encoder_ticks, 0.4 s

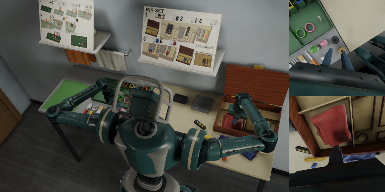R joints 76 61 -87 94 91 -80 32, 457 -321 87, -6 12 -99, -1 -99 -12, 0. L joints 98 98 -98 131 96 -77 -12, 316 347 181, 14 -22 -97, -70 -71 6, 28. Torso joints 428. Base. Camera -568 -419 1512, 56 36 -75, 39 -91 -15
2911,2745,1054,3116,3079,1137,2409,0,3164,3168,936,3542,3135,1168,1909,28,428,0,0,2048

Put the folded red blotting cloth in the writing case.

2915,2717,992,3167,3013,1148,2505,0,3164,3169,936,3543,3135,1168,1909,28,428,0,0,2048
